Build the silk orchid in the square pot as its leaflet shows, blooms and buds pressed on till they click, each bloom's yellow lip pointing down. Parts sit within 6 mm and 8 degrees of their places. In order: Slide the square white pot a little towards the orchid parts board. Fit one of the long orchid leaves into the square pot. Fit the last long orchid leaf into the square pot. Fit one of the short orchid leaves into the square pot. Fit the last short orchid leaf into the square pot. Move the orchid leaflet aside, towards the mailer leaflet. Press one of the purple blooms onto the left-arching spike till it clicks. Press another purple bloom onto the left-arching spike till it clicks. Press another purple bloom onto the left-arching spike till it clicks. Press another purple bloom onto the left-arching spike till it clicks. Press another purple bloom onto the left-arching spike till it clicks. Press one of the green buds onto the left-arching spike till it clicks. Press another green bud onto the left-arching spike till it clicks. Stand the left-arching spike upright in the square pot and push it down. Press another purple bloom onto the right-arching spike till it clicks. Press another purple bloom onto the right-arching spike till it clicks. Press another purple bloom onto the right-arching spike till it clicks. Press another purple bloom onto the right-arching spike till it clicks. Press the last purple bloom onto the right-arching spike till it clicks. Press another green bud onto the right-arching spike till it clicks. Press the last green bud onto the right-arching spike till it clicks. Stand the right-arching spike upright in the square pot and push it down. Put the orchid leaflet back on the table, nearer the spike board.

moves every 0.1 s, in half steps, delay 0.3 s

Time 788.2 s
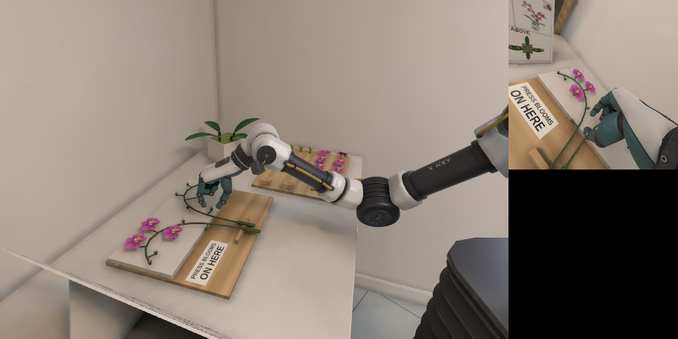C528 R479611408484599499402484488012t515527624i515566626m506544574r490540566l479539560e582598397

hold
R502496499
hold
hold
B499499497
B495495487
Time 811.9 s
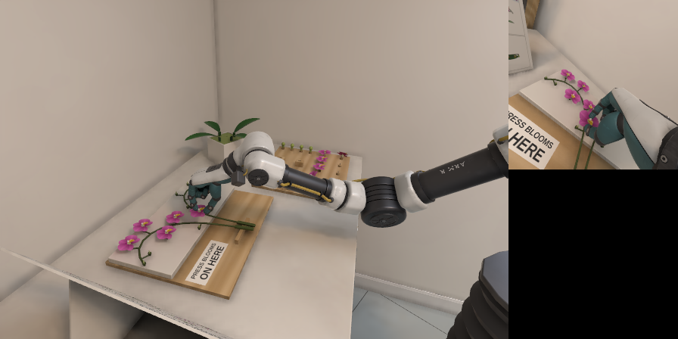C528 R470611402479598504404479516004t516533624i516560626m507544569r490541561l479540555e580595388

R496496494
hold
hold
hold
R500512496500502504500
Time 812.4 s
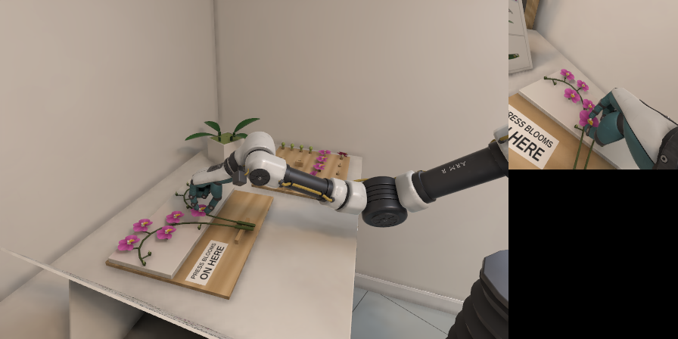C528 R470611403479598503404479516004t516533624i516560626m507544569r490541561l479540555e579594388

R497526492499502506500
R498532490499502506500
R500522496
R503516499
R503510499
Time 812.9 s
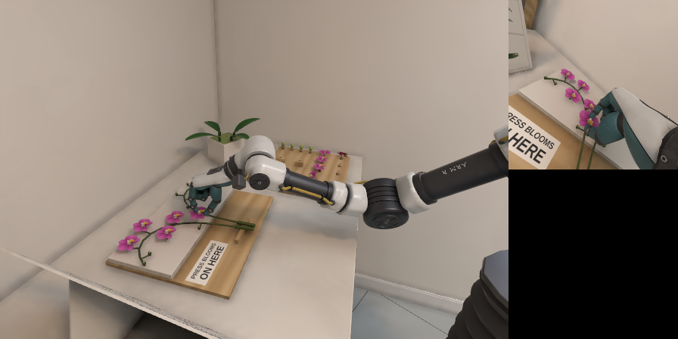C528 R470614402476597503404476517004t516533624i516560626m507544569r490541561l479540555e581596386

R503508499
R502508496
R501510498
R503514499
R503512499
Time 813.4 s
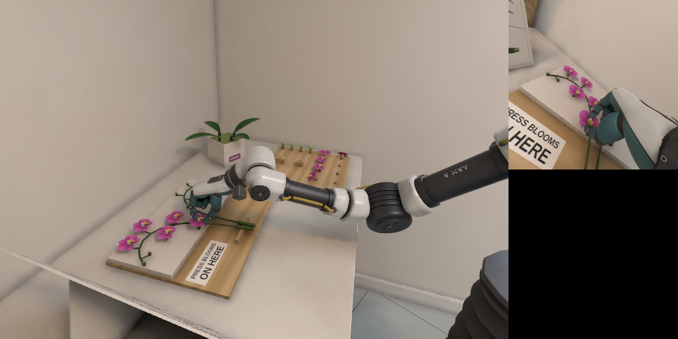C528 R470619402475597503405475517004t516533624i516560626m507544569r490541561l479540555e582598386

hold
hold
hold
R503512499
R503518499
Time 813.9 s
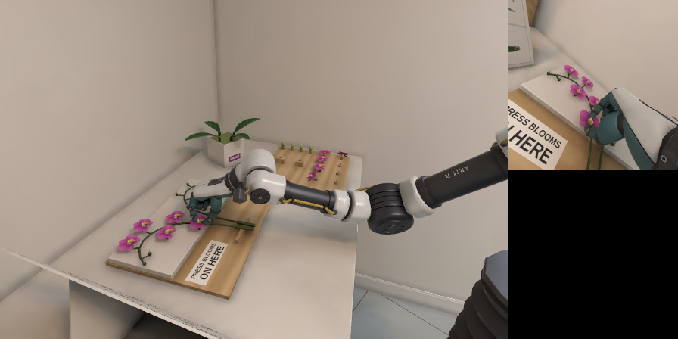C528 R469620402475597503405474517004t516533624i516560626m507544569r490541561l479540555e582598385

R503518499
hold
R503502499
R503496499
R503494499
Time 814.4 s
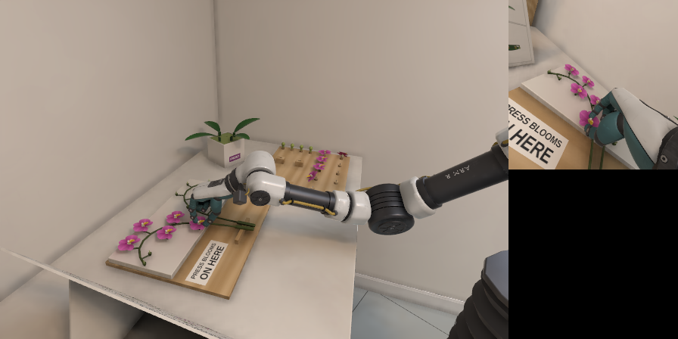C528 R469621402474597503405474517004t516533624i516560626m507544569r490541561l479540555e582598385

hold
hold
Rt500502500i500497499
Rt500501500i500499500
Rt500499500i500501500
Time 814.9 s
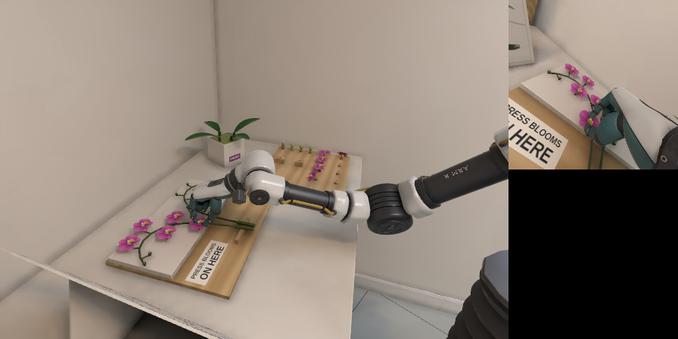C528 R470621402475597503405475517005t516532624i516560626m507544569r490541561l479540555e582598385

Rt500497500i500503500
Rt500495500i500505500
Rt500496500
Rt500498500i499504500m500500501r500500501l500500501
Rm500500502r500500502l500500502
R503494499m500499503r500499503l500499503
R505484498m500499503r500499503
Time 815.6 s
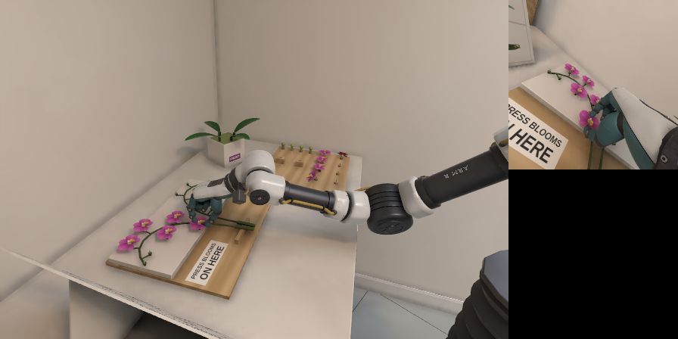C528 R470621402475597503405475517012t515527624i515566626m507544569r490541561l478540556e582598385

R508472497m500500502r500500502
R508464497m500500502r500500502l501500501
R505462498m500501502
R505466498
R504472497
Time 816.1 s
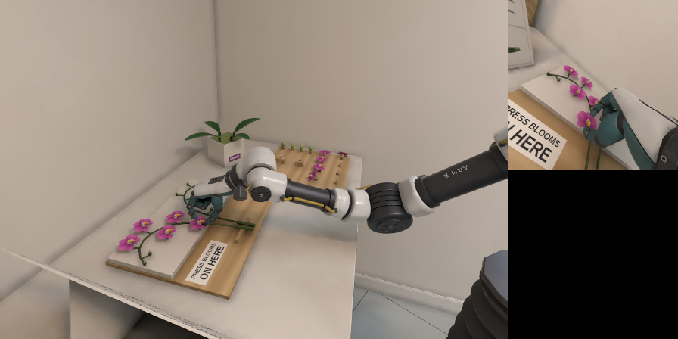C528 R470617402475597503405475517013t515527624i515567626m507543573r490540565l478539559e582598386

hold
R503490499
hold
hold
hold
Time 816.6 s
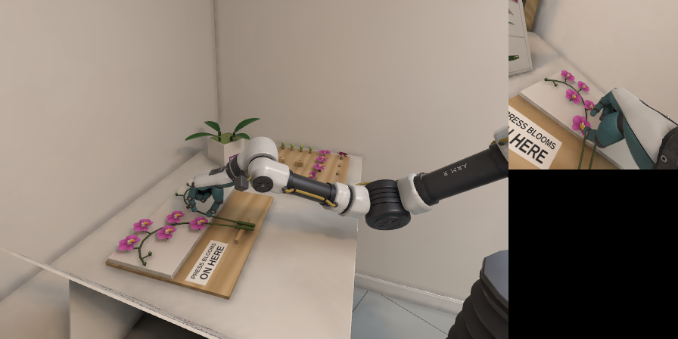C528 R471612402475597503405475517013t515527624i515567626m507544574r490540566l479539559e582596388

Rt500498501i500502500m499500501
Rt499490502i500511501m499501510
Rt499477502i504525501m498513533
Rt500468499i506528500m498543547
Rt501471497i507525498m498557538
Ri506515497m502543516
Rt500492498i503508498m502525501
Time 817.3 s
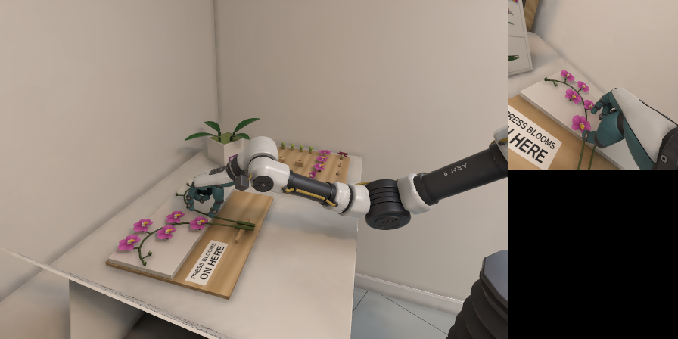C528 R471612402475597503405475517040t514512626i517585627m505549598r490540566l479539559e582596388

Rm502510499
hold
hold
R503494508501502494500t500516501i500488501m500488500
R505490522500502487500
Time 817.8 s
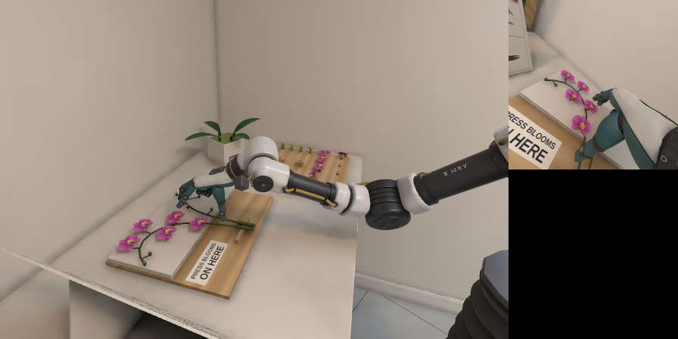C528 R471612402475597503405475517096t515488623i524606624m506606625r490540566l479539559e582596388

R508490535497502479500t500514500i500487500m500488500
R510494543496502476500t500512500i500489500m500488500
R511494541496502476500t500515500i500488500m500488500
R509496536497502479500t500514500i500488500m500488500
R507498526499502484500t500511500i500488500m500488500
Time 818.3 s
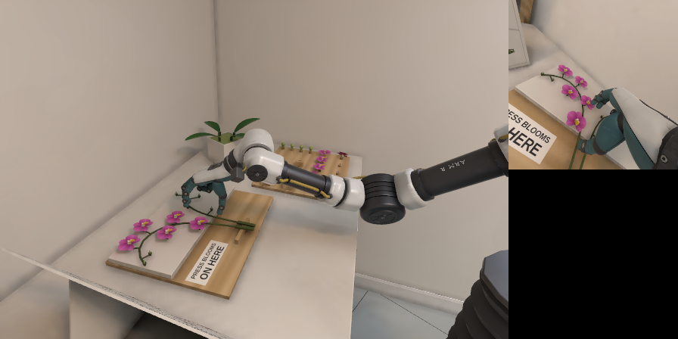C528 R472612408487599502403487519069t515506624i524590625m506590625r490540566l479539559e577591389

R507500519501502489500t500509500i500488500m500488500
Rt500498500i500499500m500499500
R505496503499500497500t500504499i500498499m500498499r500500499
R503494499t500503500i500496500m500495500r500500501
Rt500503500i500496500m500495500
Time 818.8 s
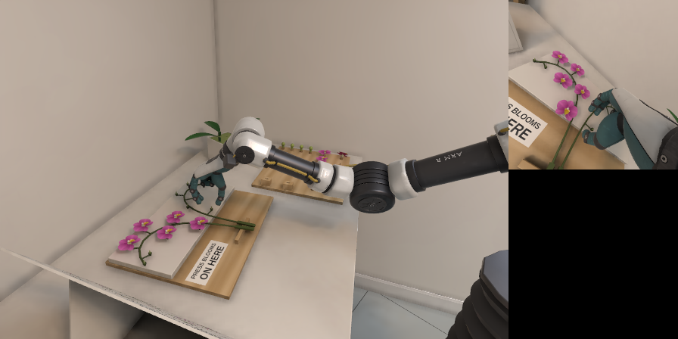C528 R474612414500600500402500520035t515522624i524572625m506573625r490540566l479539559e573586390

Rt500502500i500496500m500496500
Rt500503500i500499500r500500499
Rt500499500i500501500m501500500r500500499 B500498498
Rt500503500i500498500m500498500 B498494492
Rt500499500i500501500m500501500 B496487483
Rt500504500i500498500m500498500 B494479473
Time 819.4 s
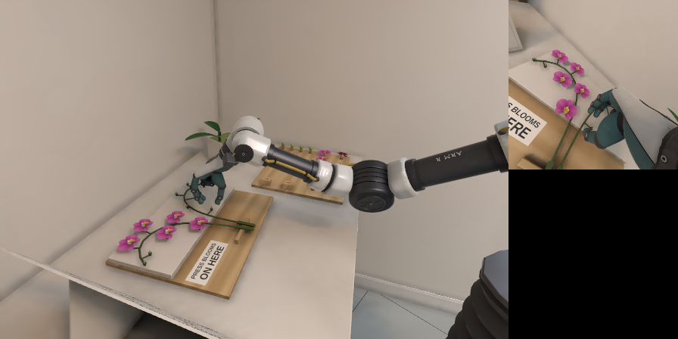C528 R474612414501600500402501520028t515526624i524569625m506569625r490540566l479539559e572586391

Rt500499500i500500501m500501500 B491472464
Ri500499500 B489467458
Rm500501500 B488462452
B487459447
B485456443
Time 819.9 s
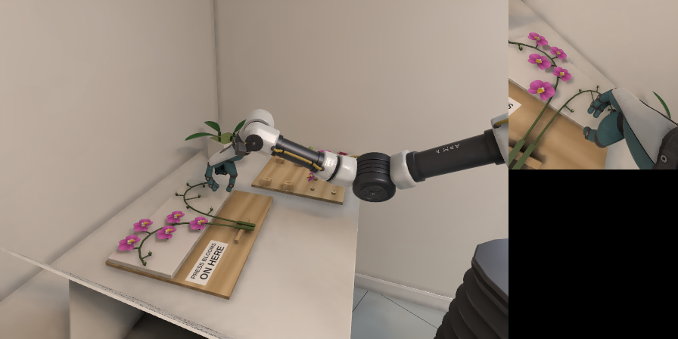C528 R485612439501600500404501529026t515527624i524568626m506568625r490540566l479539559e583585410

B484455441
B485455441
B486457443
B486459447
B487462451
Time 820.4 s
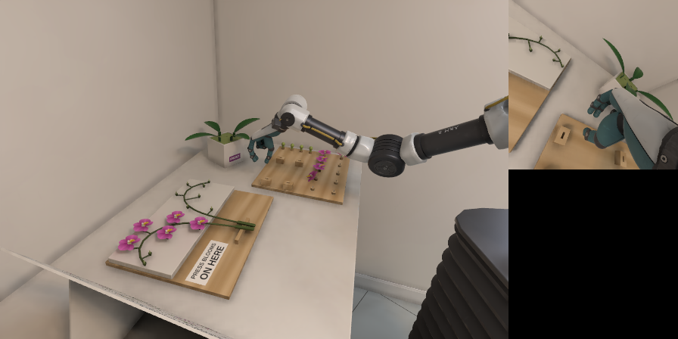C528 R524612497500600500413501550028t515525624i524568625m506569625r490540566l479539559e610586444

B489466457
B492473465
B494479472
R498496494502500500500 B496486481
hold
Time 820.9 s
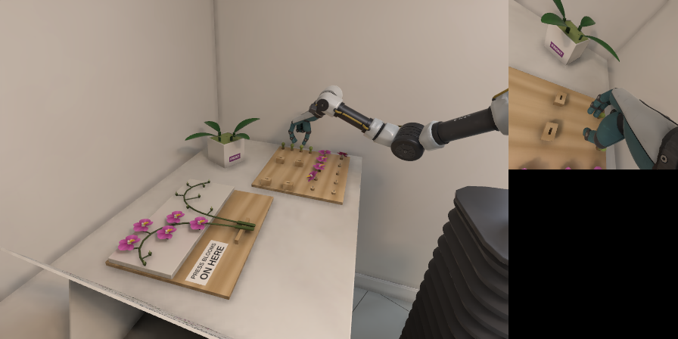C528 R558612531500600500422500563028t515525624i524568625m506569625r490540566l479539559e636586467

hold
hold
hold
hold
R506496502
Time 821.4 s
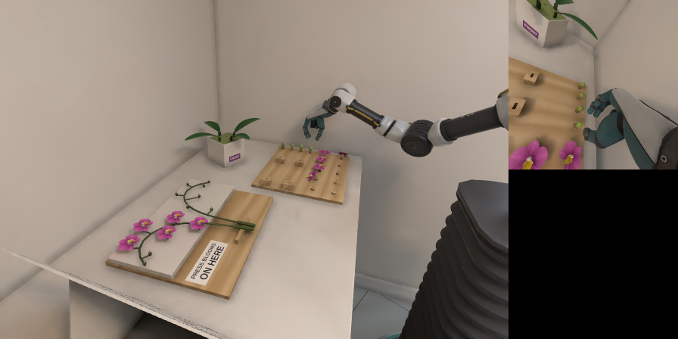C528 R568612539500600500425500566028t515525624i524568625m506569625r490540566l479539559e642586470

hold
hold
hold
R500508496
R502522498
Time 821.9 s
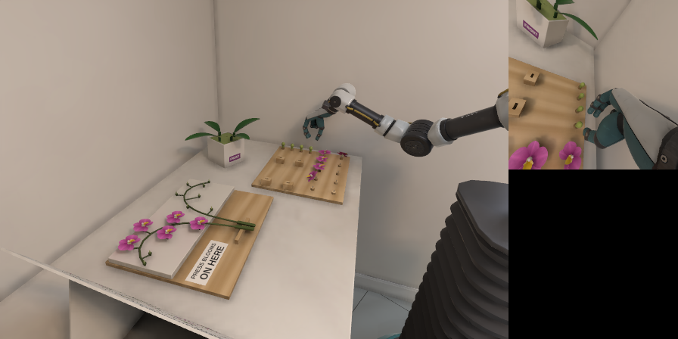C528 R568612540500600500425500566028t515525624i524568625m506569625r490540566l479539559e642586470

R502536498
R500538498
R500536498
R502530498
R502520498
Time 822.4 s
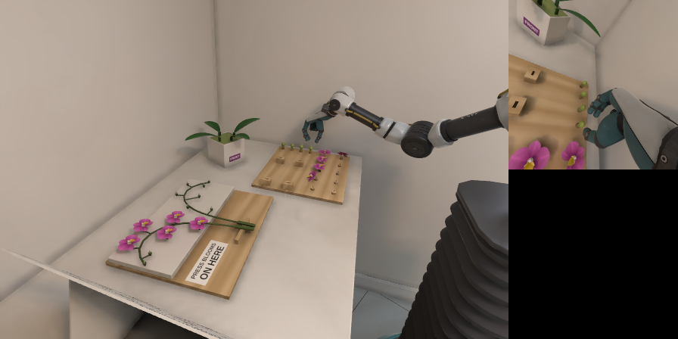C528 R568617540500600500425500566028t515525624i524568625m506569625r490540566l479539559e642587469

R502514496
hold
hold
hold
Rt500504500i500496500m500495500
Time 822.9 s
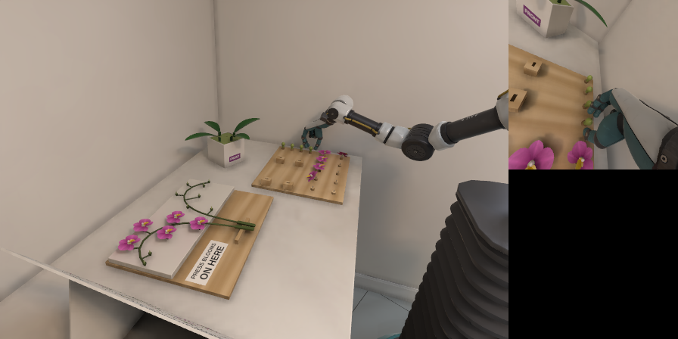C528 R568624540500600500425500566028t515525624i524568625m506569625r490540566l479539559e642589468

hold
Rt500504500i500496500m500495500
Rt500504500i500495500m500495500
Rm500495500
Rt500503500i500495500m500495500
Rt500503500i500495500m500495500
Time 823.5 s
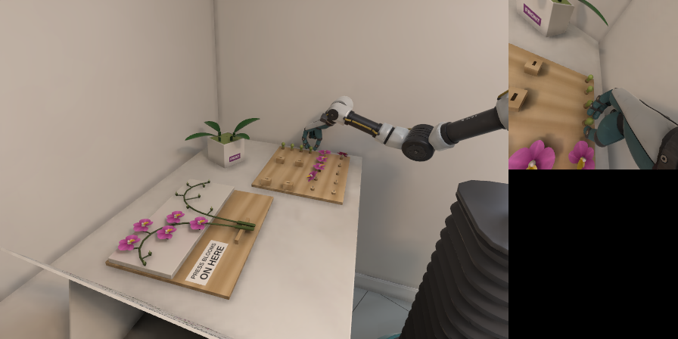C528 R568624540500600500425500566019t515530624i524563625m506564625r490540566l479539559e642589468

Rt500504500i500495500m500495500
Rt499500500i500499500m500499500
Rt501510497i499496498m500496498r500500499l500500499
Rt502519493i498492496m499492495r500500497l500500497
Rt503525490i498488495m499489494
